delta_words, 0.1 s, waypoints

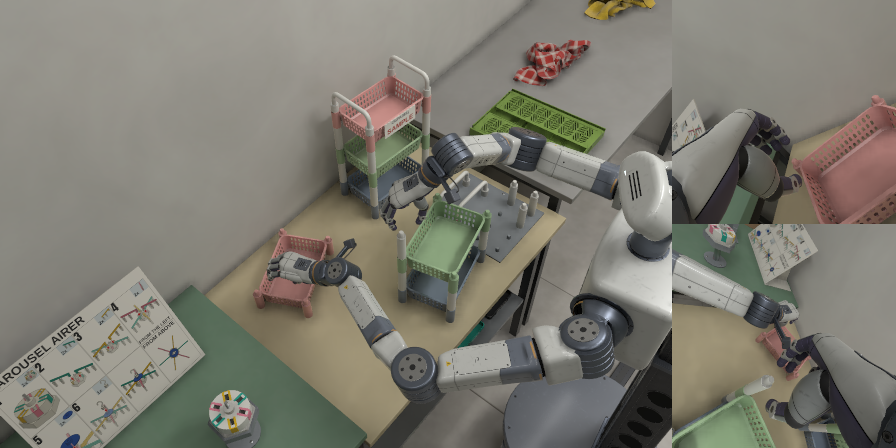R 63 1174 972, -1 100 0, -100 -1 -8, 46, tips 15 16 124, 24 77 125, 7 78 125, -10 40 61, -22 41 55. L -257 1363 970, -44 87 21, 79 49 -37, 42, tips 15 -18 125, 21 -75 125, 4 -75 125, -13 -76 121, -27 -78 109. Base. Camera 1508, -7 77 64, 100 9 0

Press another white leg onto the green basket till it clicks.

R right 63 down 4 away 41 tipaway 0 open 1t499500500i500500500m500500500r500500502l501498504 L up 1 tipaway 0 open 1i499500500m500500500r499500500l500500500 B500499500
